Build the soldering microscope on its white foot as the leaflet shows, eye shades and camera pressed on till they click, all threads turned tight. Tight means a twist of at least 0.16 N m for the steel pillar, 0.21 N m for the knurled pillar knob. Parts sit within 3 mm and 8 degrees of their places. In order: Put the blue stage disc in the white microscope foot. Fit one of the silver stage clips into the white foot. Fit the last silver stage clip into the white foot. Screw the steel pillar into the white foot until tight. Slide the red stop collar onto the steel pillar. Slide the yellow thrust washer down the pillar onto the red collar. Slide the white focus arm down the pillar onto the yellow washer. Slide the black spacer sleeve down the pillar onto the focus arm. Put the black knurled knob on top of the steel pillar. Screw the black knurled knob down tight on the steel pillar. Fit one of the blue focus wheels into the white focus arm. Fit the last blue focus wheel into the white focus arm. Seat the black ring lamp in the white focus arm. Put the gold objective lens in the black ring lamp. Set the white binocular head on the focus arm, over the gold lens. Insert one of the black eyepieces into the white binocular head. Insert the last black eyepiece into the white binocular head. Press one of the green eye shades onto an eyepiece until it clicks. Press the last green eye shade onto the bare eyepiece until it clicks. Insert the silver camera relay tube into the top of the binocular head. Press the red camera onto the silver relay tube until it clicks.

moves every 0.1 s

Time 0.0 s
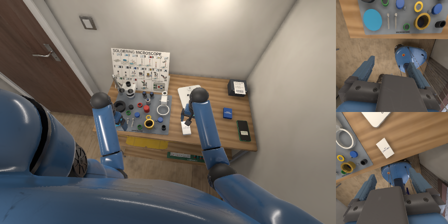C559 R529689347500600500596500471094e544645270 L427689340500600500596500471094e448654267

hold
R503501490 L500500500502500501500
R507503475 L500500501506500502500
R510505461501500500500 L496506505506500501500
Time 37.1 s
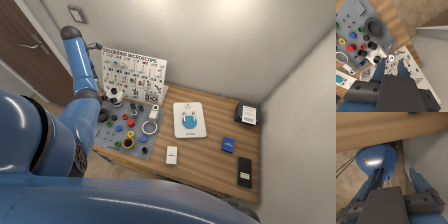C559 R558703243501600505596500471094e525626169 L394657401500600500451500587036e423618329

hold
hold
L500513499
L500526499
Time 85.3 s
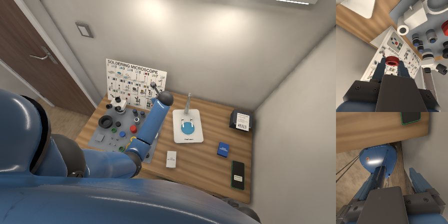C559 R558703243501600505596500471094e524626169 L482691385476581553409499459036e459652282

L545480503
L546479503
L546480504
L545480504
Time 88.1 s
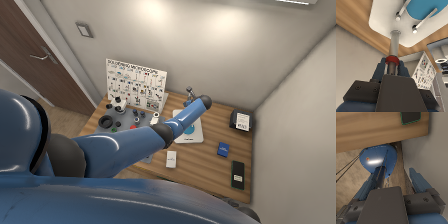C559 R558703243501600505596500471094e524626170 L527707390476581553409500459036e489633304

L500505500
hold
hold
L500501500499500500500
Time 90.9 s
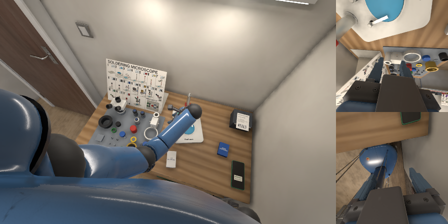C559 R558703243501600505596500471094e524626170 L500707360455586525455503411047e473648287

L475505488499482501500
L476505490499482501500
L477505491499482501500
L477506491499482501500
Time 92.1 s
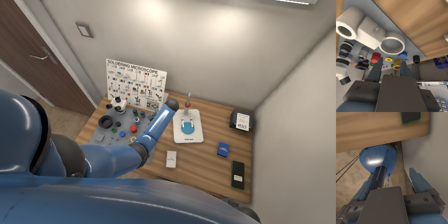C559 R558703243501600505596500471094e524626170 L470715347449584479536499407050e464649290

L479506492499483501500
L479506491499482501500
L480506492499482501500
L480506492499482501500
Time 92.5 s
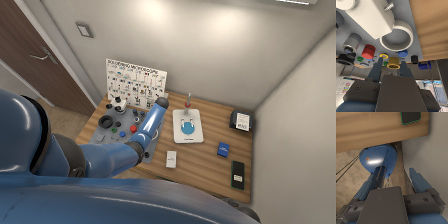C559 R558703243501600505596500471094e524626170 L460718343456583464561498421050e461649291

L480506492499482502500
L480506492499483502500
L480506493500483501503
L480506492500483501500
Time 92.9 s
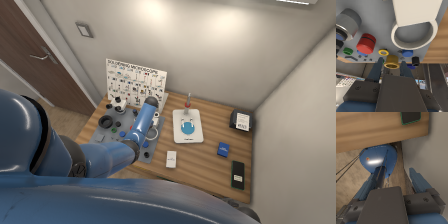C559 R558703243501600505596500471094e524626170 L451721339466581453580499440050e456649293

L480506492499482501500
L481506493499482501500
L481506493499483501500
L484510494499486501500
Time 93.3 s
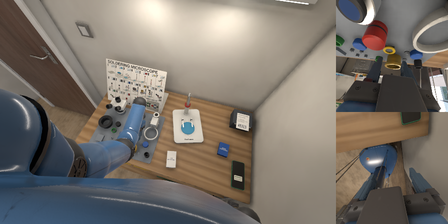C559 R558703243501600505596500471094e524626170 L443724336479580444593499464053e452648294

L488514496500489501500
L493509498500494501500
L498502499
hold
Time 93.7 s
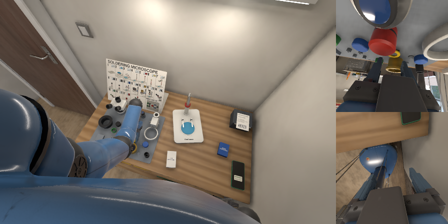C559 R558703243501600505596500471094e524626169 L441727335483580442596500471053e450647297

hold
L500508501
L500514501500500500475
L500509501
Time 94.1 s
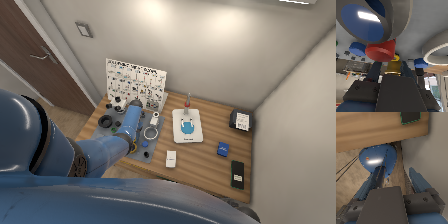C559 R558703243501600505596500471094e524626170 L441731335482579442596500471053e450646299

hold
hold
hold
hold
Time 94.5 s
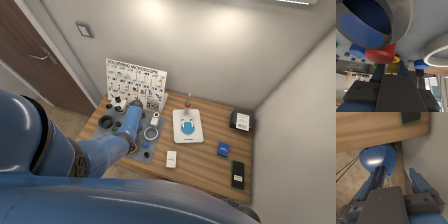C559 R558703243501600505596500471094e524626170 L441731336483580442596500471037e450646300

L500500500
hold
hold
hold
L500484501501499500500
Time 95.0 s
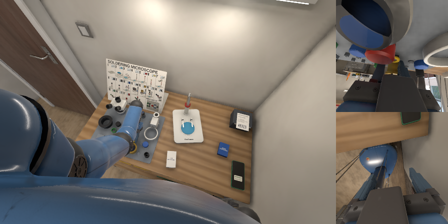C559 R558703243501600505596500471094e524626169 L441731336482580442596500471037e450646300

L501470504502497500500
L502472511504491499500
L502480519506486498500
L502485523507484498500
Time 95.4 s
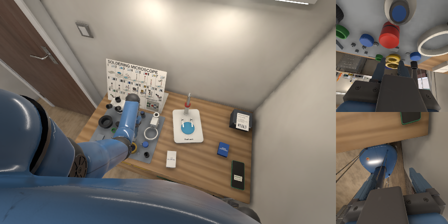C559 R558703243501600505596500471094e524626170 L441720341491584446599500483037e448647297

L503486525508484498500
L504486525508483498500
L506486524508483498500
L511485523507483498500
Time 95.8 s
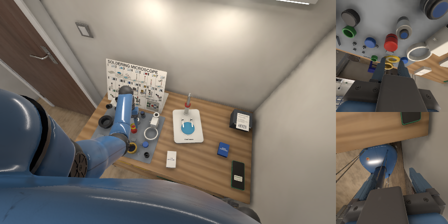C559 R558703243501600505596500471094e524626169 L443714352506590456600498509037e446646299

L516483522505483498500
L522482520503482498500
L529482519502482497500
L535481518500482497500
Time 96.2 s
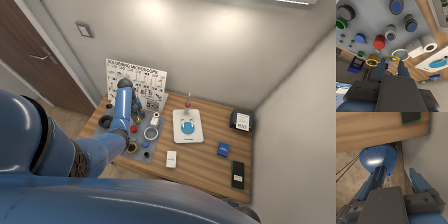C559 R558703243501600505596500471094e524626170 L453706361520592465593494536037e447645302

L540480516498482497500
L543480514498482497500
L545479514497482497500
L545479514497482496500
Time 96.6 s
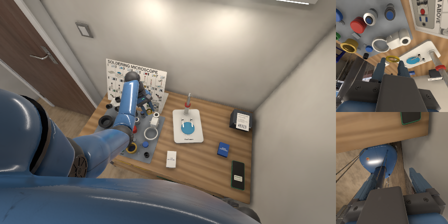C559 R558703243501600505596500471094e524626170 L472697368532589469579492560037e450642306

L546480514497482496500
L545480515497482497500
L545480514496482497500
L545479515497482496500
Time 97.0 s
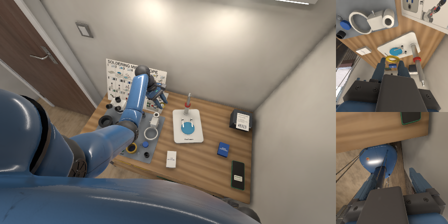C559 R558703243501600505596500471094e524626170 L492688375544586475559493580037e456640310

L545479515497482496500
L545479515497482497500
L545480515497482497500
L545480515497481497500
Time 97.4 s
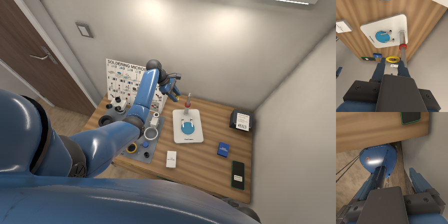C559 R558703243501600505596500471094e524626170 L512679382554583485534495594037e462637313

L544481515497482496500
L537489513498485497500
L528498510498488498500
L515501505499493499500
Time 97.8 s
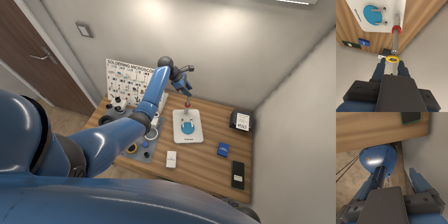C559 R558703243501600505596500471094e524626170 L529674388559580494511498599037e468634316

L504500502
hold
hold
hold
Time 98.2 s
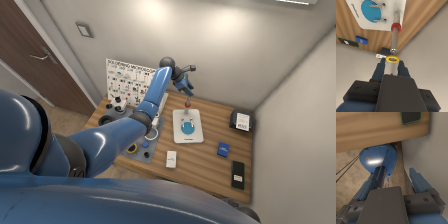C559 R558703243501600505596500471094e524626170 L530674388560580496509498600037e469634315

hold
L501509500499500499500
L501517500
L500517501
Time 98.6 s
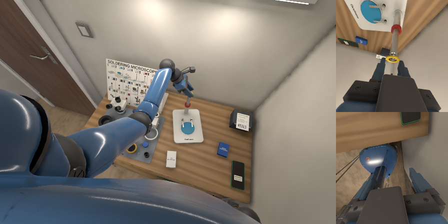C559 R558703243501600505596500471094e524626170 L530678388561579495510499600037e468634316

L500516501
L500520500
L500526499
L500528500
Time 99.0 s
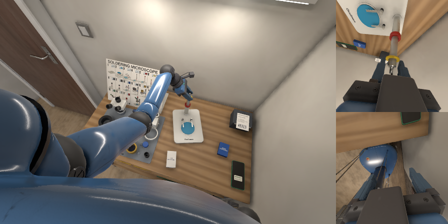C559 R558703243501600505596500471094e524626170 L530688388561579495510499600037e469633316

L500528500
L500529500
L500527500
L500520500
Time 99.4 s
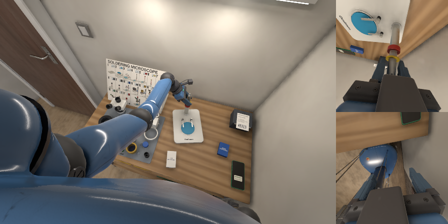C559 R558703243501600505596500471094e524626169 L530700388561579495510499600037e470631319

L500513500
L500506500
hold
hold
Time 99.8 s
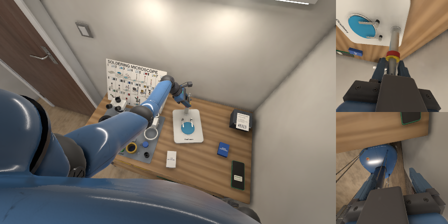C559 R558703243501600505596500471094e524626170 L530704388561579495509499600037e470629320

L500500500500500500510
hold
hold
hold
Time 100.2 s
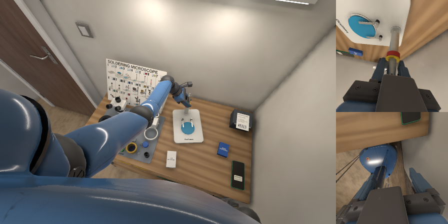C559 R558703243501600505596500471094e524626170 L530704388561579495509499600044e470629320

hold
hold
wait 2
L485497501
L471495502501502501500
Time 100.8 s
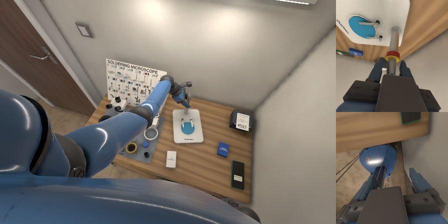C559 R558703243501600505596500471094e524626170 L528703389561579495509499600047e468631320

L469497498503507502500
L474500494506511504500
L479503492508514505500
L483504492508515506503
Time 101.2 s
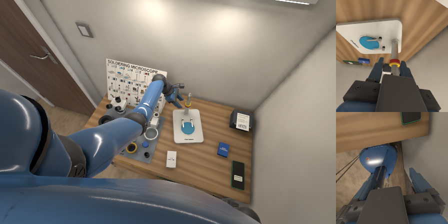C559 R558703243502600505596500471094e525626170 L516703386555583493525491596047e464635315

L485504491507515506500
L486504491508516505500
L485505491508516505500
L483505492508515506500
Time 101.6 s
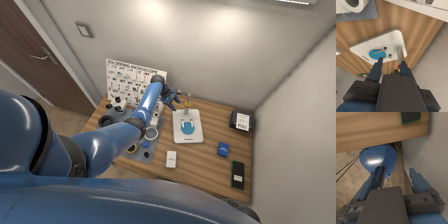C559 R558703243501600505596500471094e524626170 L509705383546588492548483586050e462638311

L483504492508515506500
L484504491508515506500
L485504491508515506500
L485504492508515506503
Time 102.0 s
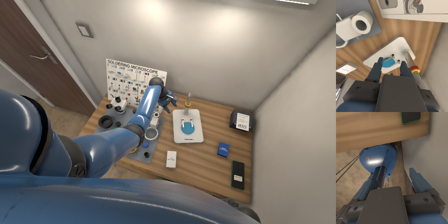C559 R558703243501600505596500471094e524626170 L502707379536593494568478570050e461642306

L485504492507515505500
L485504493507515505500
L484504493508516506500
L484504492508516506500
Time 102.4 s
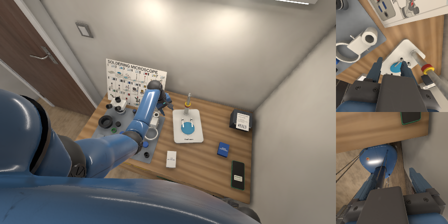C559 R558703243501600505596500471094e524626170 L495709375527596498585478548053e459645300

L484503492508515506500
L484503492508515505500
L485504492508515505500
L485504493508515506500
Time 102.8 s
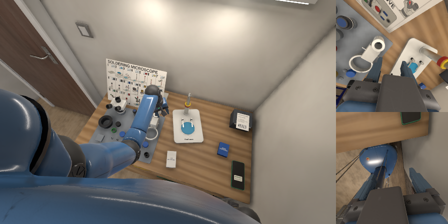C559 R558703243501600505596500471094e524626170 L488711372519598504595481524053e457649292

L485504494508515506500
L485503494508515505503
L484503493508515505500
L484504493508515506500
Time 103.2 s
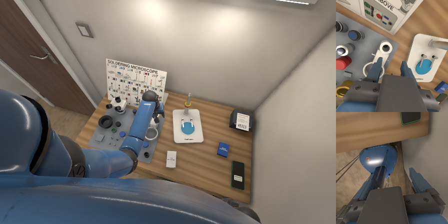C559 R558703243501600505596500471094e524626169 L481712369512598513599488499053e455652283

L485504493508515506500
L486504493508515505500
L488508494507513505500
L490512495506509504500
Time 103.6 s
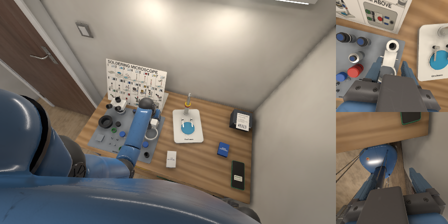C559 R558703243501600505596500471094e524626170 L474715366508597522597498475056e452653275

L495508497503505502500
hold
L500500501
hold
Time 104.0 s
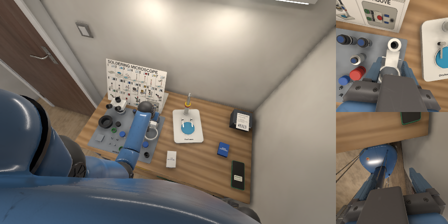C559 R558703243501600505596500471094e524626170 L473717365507597525596500471056e452654273

L500501500
L501510499500499500500
L501519499500498500500
L501520499
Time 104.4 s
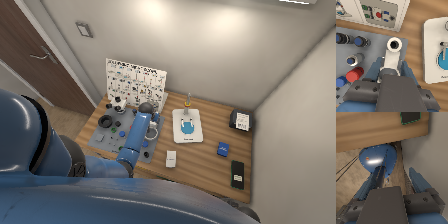C559 R558703243501600505596500471094e524626170 L473721365507597525596500473056e452654273

L500517500
L500510500
hold
hold
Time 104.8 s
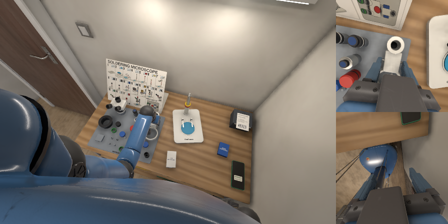C559 R558703243501600505596500471094e524626169 L473726365507597525596500473056e452654274

L500499500501500500476
L500500500
hold
hold
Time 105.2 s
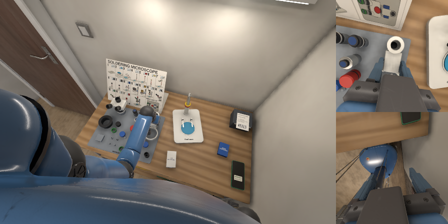C559 R558703243501600505596500471094e524626170 L473726365507596526596500473042e452654274

hold
hold
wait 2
L501485500
L504469501500499500500
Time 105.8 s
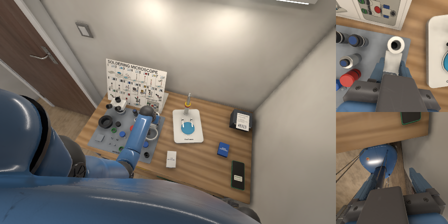C559 R558703243501600505596500471094e524626169 L474724365507597525596500473042e452654273

L512459504500497500500
L520454506500495500500
L525452508501493499500
L528454509501493499500
